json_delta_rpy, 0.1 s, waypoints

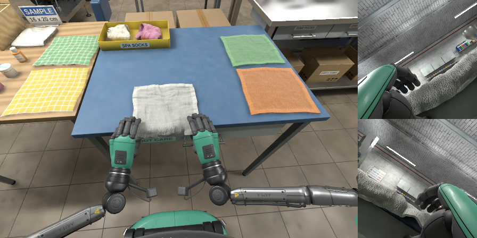R 425 -89 791, 89 16 -43, 42 8 90, 58, tips 15 10 124, 21 84 126, 4 84 125, -13 84 121, -28 86 109. L 428 97 792, 89 -17 -42, -41 7 -91, 58, tips 15 -10 124, 21 -83 125, 4 -83 125, -13 -84 122, -27 -83 111. Base. Head -5 47. Camera 132 -20 1268, 57 -5 -82, -8 -100 0

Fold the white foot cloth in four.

{"right": {"position": {"x": -1.6, "y": 0.0, "z": 1.6}, "rotation": {"roll": 0.1, "pitch": 0.3, "yaw": 0.3}, "grip": 0.49, "thumb": {"thumb_x": 0.0, "thumb_y": 5.2, "thumb_z": 0.0}, "index": {"index_x": 0.0, "index_y": -6.1, "index_z": 0.0}, "middle": {"middle_x": 0.0, "middle_y": -6.5, "middle_z": 0.0}, "ring": {"ring_x": 0.0, "ring_y": -6.6, "ring_z": 0.0}, "little": {"little_x": 0.0, "little_y": -6.9, "little_z": 0.0}}, "left": {"position": {"x": -3.7, "y": 0.3, "z": 2.7}, "rotation": {"roll": 0.2, "pitch": 0.3, "yaw": -0.2}, "grip": 0.48, "thumb": {"thumb_x": 0.1, "thumb_y": -6.4, "thumb_z": 0.0}, "index": {"index_x": 0.0, "index_y": 6.6, "index_z": 0.0}, "middle": {"middle_x": 0.0, "middle_y": 6.2, "middle_z": 0.0}, "ring": {"ring_x": 0.0, "ring_y": 6.6, "ring_z": 0.0}, "little": {"little_x": -0.9, "little_y": -3.4, "little_z": -1.7}}, "base": {"forward": -0.1, "left": 0.2, "turn_left": 0.0}, "head": {"pan": 0.5, "tilt": -0.1}}
